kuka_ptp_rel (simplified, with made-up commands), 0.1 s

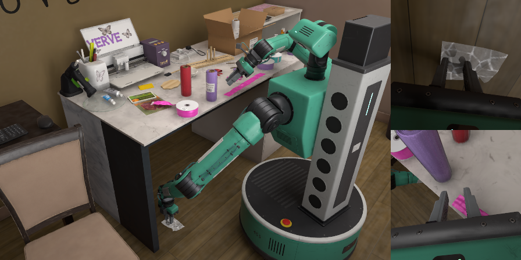R joints 101 15 -75 125 -108 70 56, 406 141 744, 35 62 -70, 87 -50 -1, 28. L joints 18 47 -56 61 60 -48 -69, 433 502 20, 0 0 -100, -98 -18 0, 27. Torso joints 192. Camera -682 1090 1385, 69 -48 -54, -58 -82 -1

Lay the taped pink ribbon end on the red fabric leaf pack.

L: PTP_REL {A1 -0.02, A2 -0.20, A3 -0.02, A4 -0.32, A5 0.00, A6 0.15, A7 -0.13}
